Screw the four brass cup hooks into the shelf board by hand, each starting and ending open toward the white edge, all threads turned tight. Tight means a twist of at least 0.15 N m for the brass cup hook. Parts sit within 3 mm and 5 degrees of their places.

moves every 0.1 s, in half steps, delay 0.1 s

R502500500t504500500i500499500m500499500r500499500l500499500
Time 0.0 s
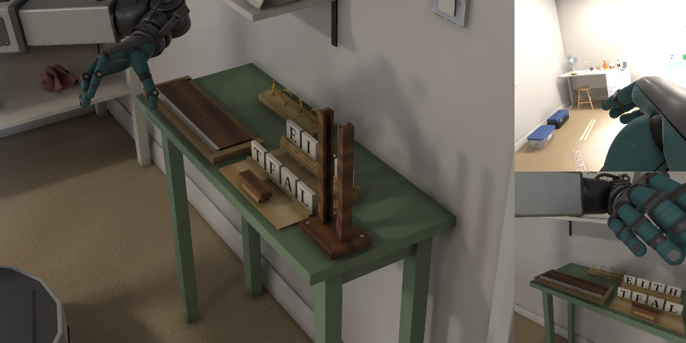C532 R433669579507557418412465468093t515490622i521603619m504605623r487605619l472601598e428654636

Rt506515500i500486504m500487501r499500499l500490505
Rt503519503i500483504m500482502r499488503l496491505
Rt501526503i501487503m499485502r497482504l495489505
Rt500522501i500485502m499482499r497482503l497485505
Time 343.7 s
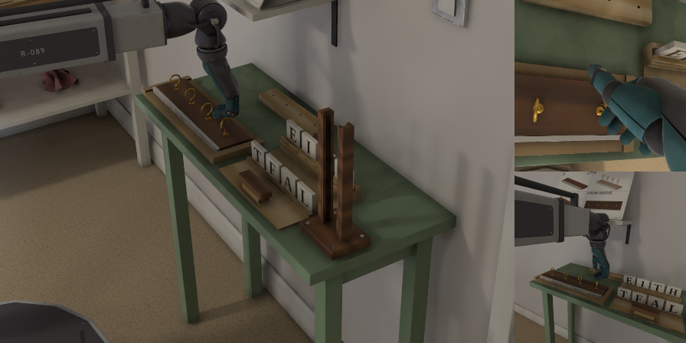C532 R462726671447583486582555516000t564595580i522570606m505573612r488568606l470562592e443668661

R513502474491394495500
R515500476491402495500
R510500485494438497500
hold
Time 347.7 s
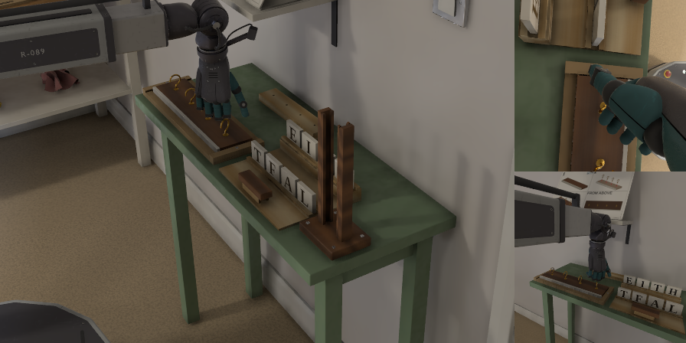C532 R471725682495575566507566426000t564595580i522571606m505573612r488568606l470562592e445668661

R477504493489394495500
R478504487491394493500
R479502480493394493500
R483502478495394493500
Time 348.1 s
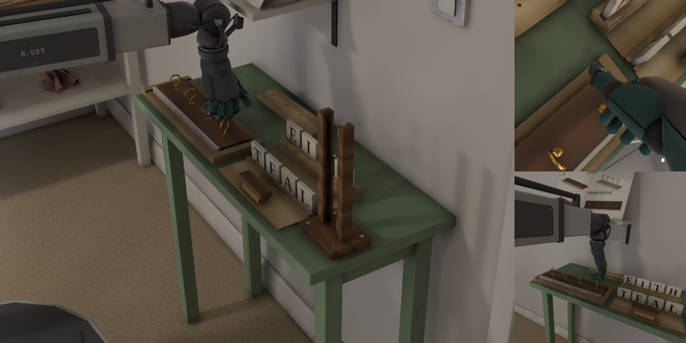C532 R464726678451580533567559455000t564595580i522571606m505573612r488568606l470562592e445668663

R489502475495394493500
R494502472495394495500
R500502472493394495500
R504502471493394495500
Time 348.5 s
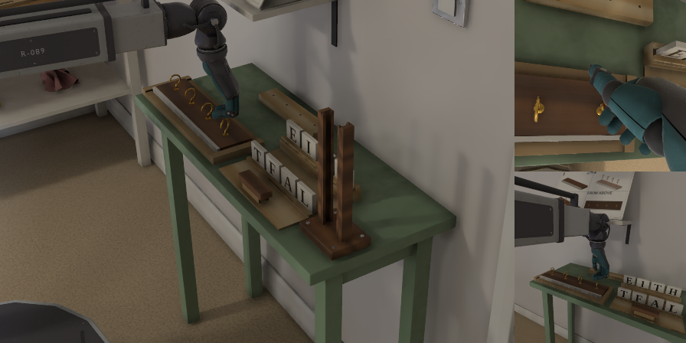C532 R462727671446583486582555515000t564595580i522571606m505573612r488568606l470562592e443668662

R511500472491394495500
R513500476491402495500
R510500487496438497500
R505500493498478500500
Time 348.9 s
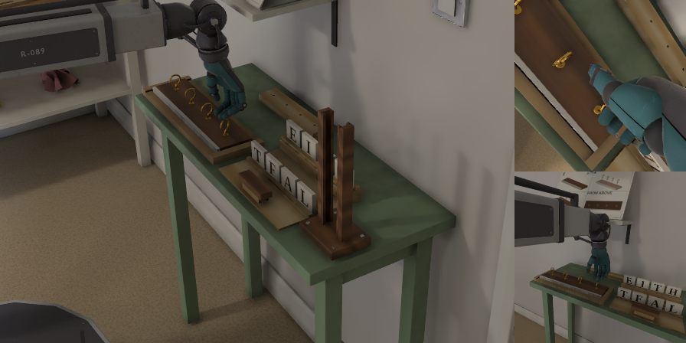C532 R465727666469583454559555559000t564595580i522571606m505573612r488568606l470562592e443668661

hold
hold
R500512500
R500526500
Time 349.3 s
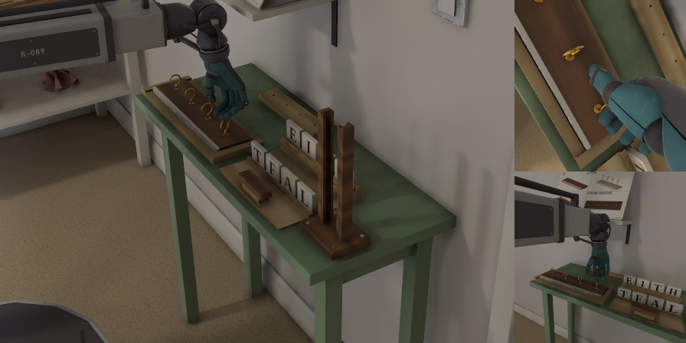C532 R465727665471583452557555561000t564595580i522571606m505573612r488568606l470562592e443669661

R500530498
R500526500502506500500
R495518507504538501500
R490506515506570503500
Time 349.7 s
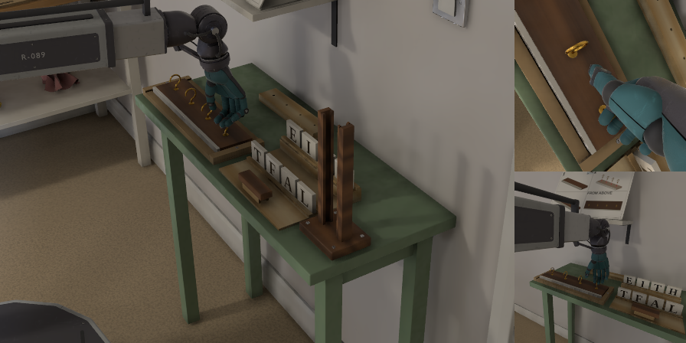C532 R465733665468583455560555558000t564595580i522571606m505573611r488568606l470562592e443674661

R490500519507586505500
R493500521507588505500
R497500521506576503500
R498500518504562503500m501500501
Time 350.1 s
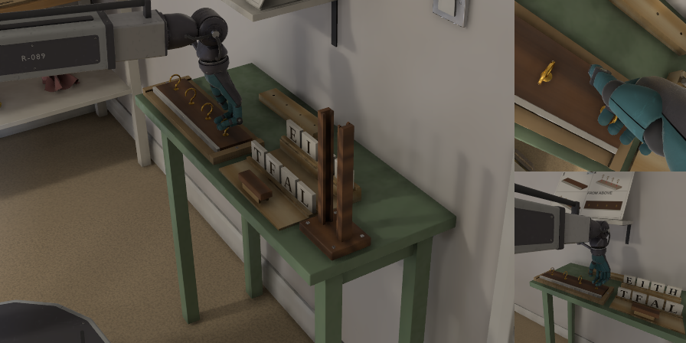C532 R462733670447583486582555516000t564595580i523570606m504573611r488568606l470562592e443674661

R500500514504550503500
R502500512502540502500
R501502510502532502500i499501501
R503502510502526502500
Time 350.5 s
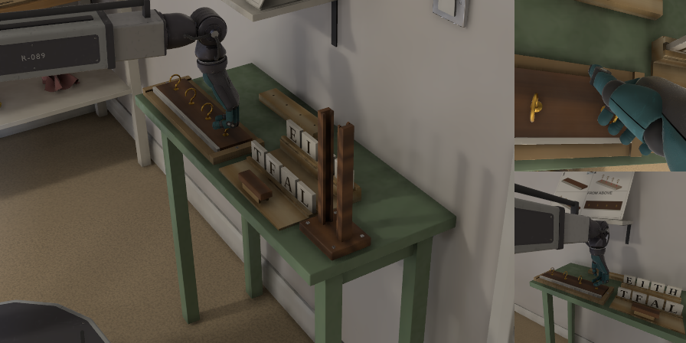C532 R462733674444583507582556488000t564595580i523570605m503573612r488568606l470562592e443674662

hold
hold
R500504502502502502500i498503501m503499500
hold
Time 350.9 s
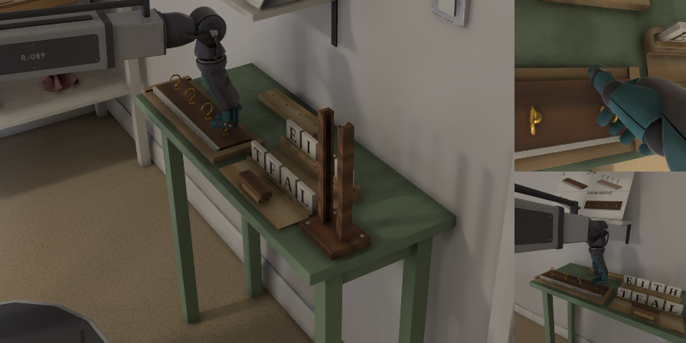C532 R462733675445583512581556481000t564595580i524569606m503574612r488568606l470562592e443673662

hold
R503504506501510504500m504498500
R503506508502518504500i497503501
R503506506502514504500i497504501
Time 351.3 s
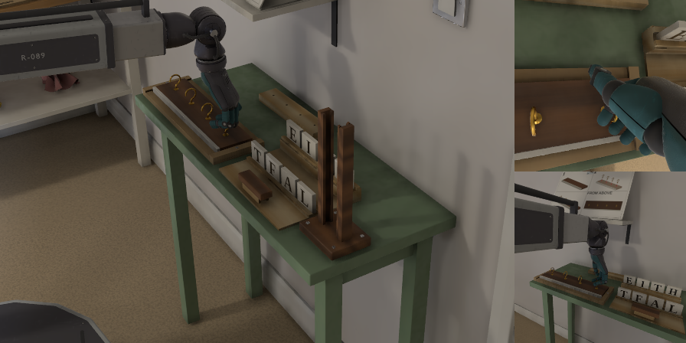C532 R462732675446583514579556477000t564595580i524569606m503574612r488568606l470562592e443673662

hold
Ri497505501m505498500
hold
Ri496506501m505497500
Rm505497500
R502506502502496504500i496507502
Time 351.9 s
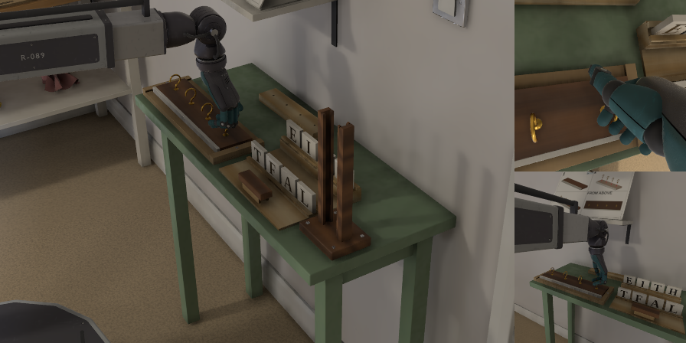C532 R462732675446583517578556474000t564595580i523568605m503574612r488568606l470562592e443673662

R500506498502478502500m506497500
R499506492500456500500i495508502
R498506488500444500500m506497499
R500504488498440500500m505497499
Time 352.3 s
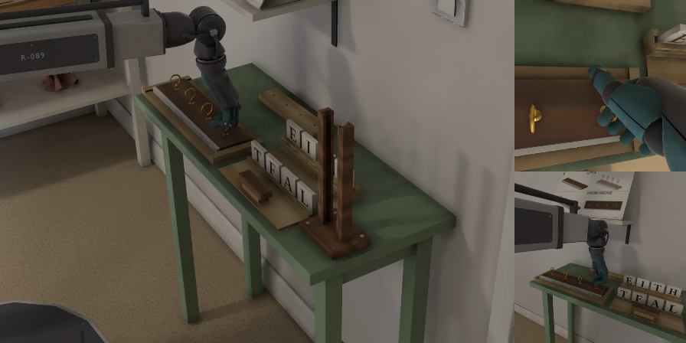C532 R462732673445583504583555491000t564595580i523570605m505573613r488568606l470562592e443673662

R502502486498438500500i495507502m505497499
R504500485498438500500
R505500489498454500500m504497498
R503500494498472500500
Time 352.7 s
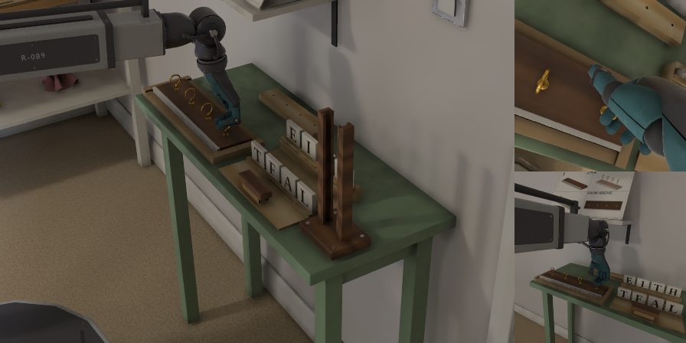C532 R462732669450584478580554526000t564595580i521572606m507573613r488568606l470562592e443673661

Ri497504502
R502502500500496502500m503498498
Ri497503501
hold
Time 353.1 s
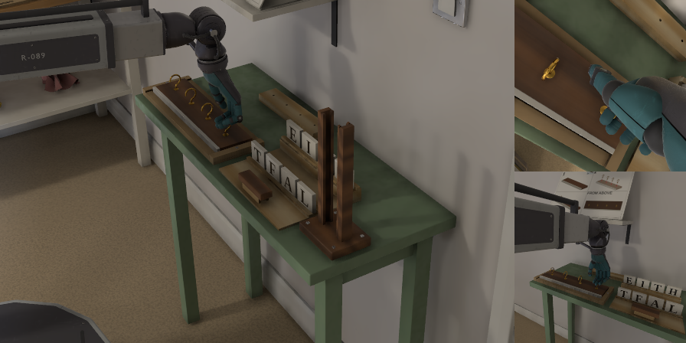C532 R462732669452584474578554532000t564595580i521573606m506571612r488568606l470562592e443673661

Ri497508503m504505501r500505502l499504502
Ri497519503m505515503r499516504l498511503
Ri497523503m506518504r499516504l498513503
Ri498525502m506519503r499514502l498511502
Ri498522500m506521502
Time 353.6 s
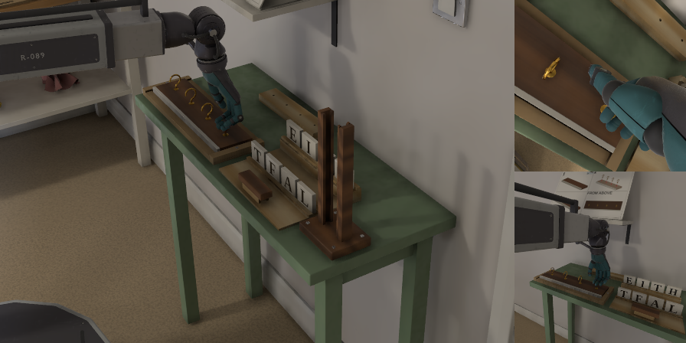C532 R462732668452584474578554532000t564595580i521586609m507579614r487583610l468573596e442673661

Ri498517499m506523500
Ri499515498m505524499
Ri499513498m505523497
R509506505i499508498m502515497
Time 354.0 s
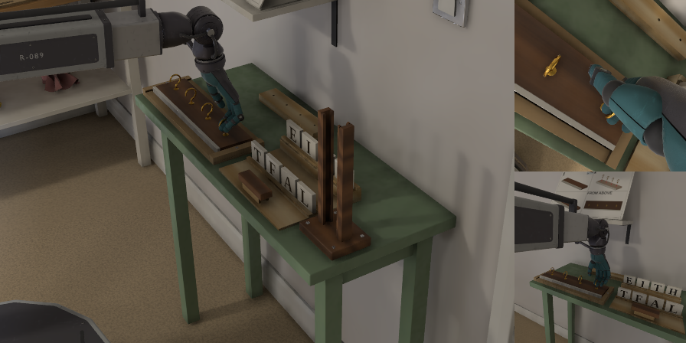C532 R462732668453584474578553532000t564595580i522599610m508599616r487587610l467576596e442673661

R507500505i499503499m501508498
R506500503i499501499
R508500503500498500500i500498500m500499500
R510500503i500496500m497488502
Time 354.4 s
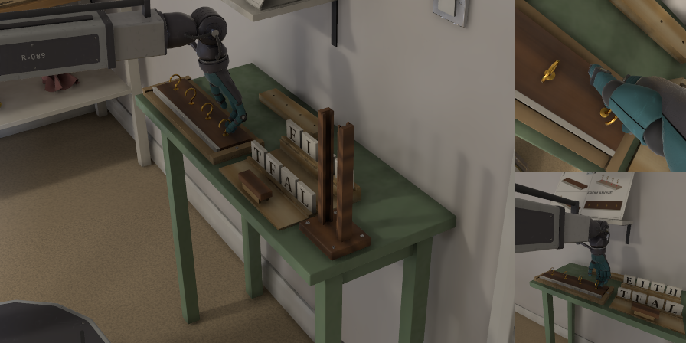C532 R463732669452584474577554533000t564595580i522600609m509608614r487587610l467576596e444673662

R510500503502500498500i501494500m496485502
R510500503i501491501
R510502503501500496500i501492501m498492501
R510502503501500496500
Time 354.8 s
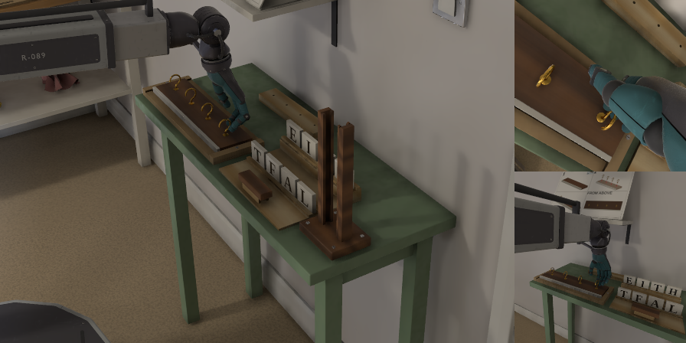C532 R465733670454585474578553533000t564595580i523592609m505595616r487587610l467576596e445673662

R510500503504500498500m500499500
R510500503504500498500
hold
R504502499
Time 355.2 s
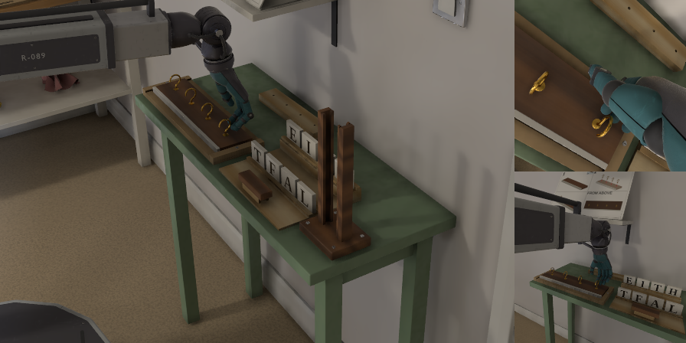C532 R467733671456586476579550534000t564595580i523589610m505593616r487587610l467576596e445673662

hold
R502500500
hold
hold
R500486498
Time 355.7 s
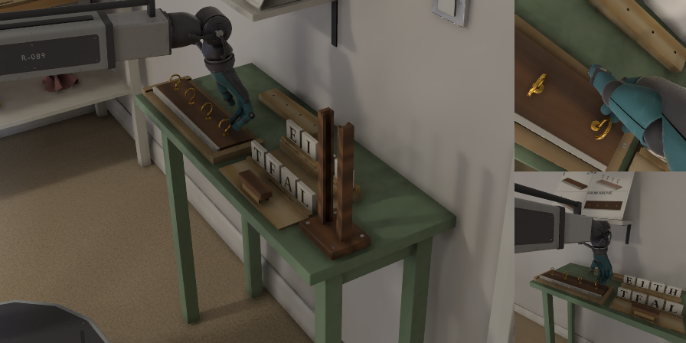C532 R467733671456586476579550534000t564595580i523589610m505593616r487587610l467576596e446673662

R500470498
R498460498
R496458497
R493466495
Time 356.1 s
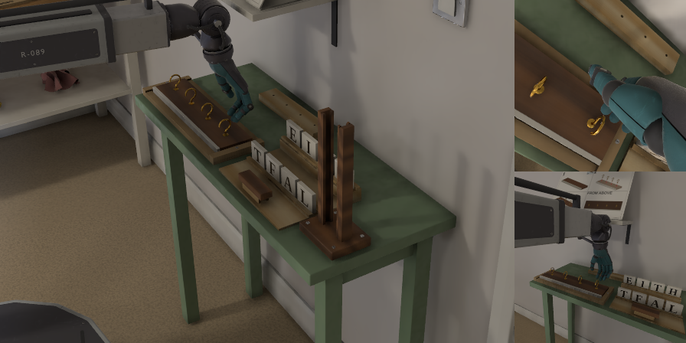C532 R466725671456586476579550534000t564595580i523589610m505593616r487587610l467576596e445667662

R487474492498500502500
R472468489
R461458491498500502500
R449450498
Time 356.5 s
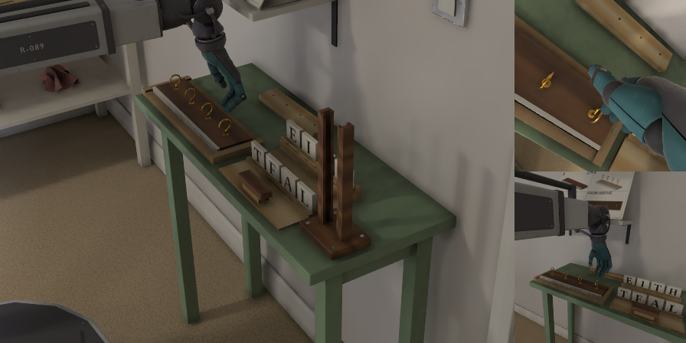C532 R461718669455586475579551534000t564595580i523589610m505593616r487587610l467576596e439661660

R442446507
R445448515
R452454518
R466464514
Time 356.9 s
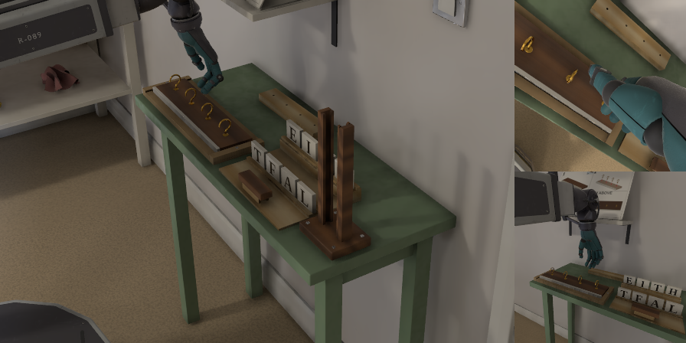C532 R449707672455586475579551534000t564595580i523589610m505593616r487587610l467576596e428652662

R479478509
R493490505
hold
hold
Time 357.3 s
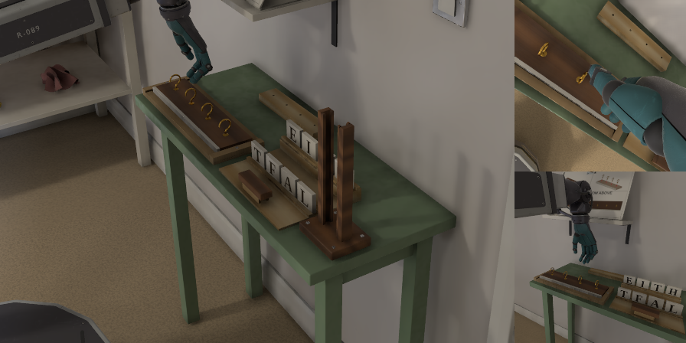C532 R446703674455586475579551534000t564595580i523589610m505593616r487587610l467576596e426650663

hold
R502500498
hold
hold
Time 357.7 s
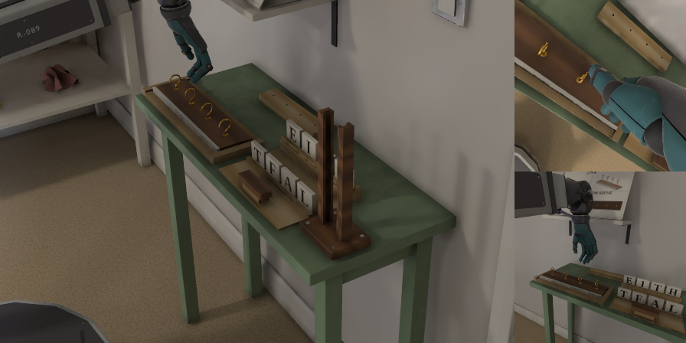C532 R446703674455586475579552534000t564595580i523589610m505593616r487587610l467576596e426650663

hold
hold
hold
hold
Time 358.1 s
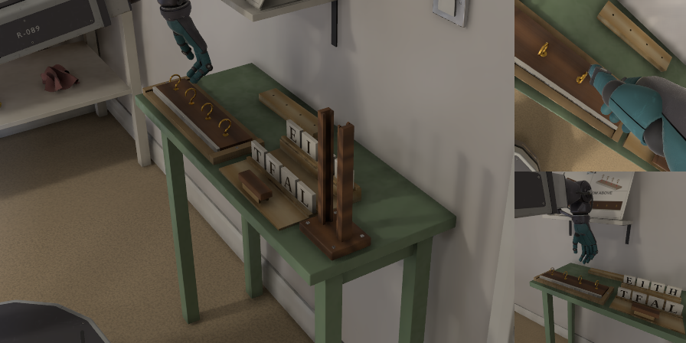C532 R446703674455586475579552534000t564595580i523589610m505593616r487587610l467576596e426650663

done
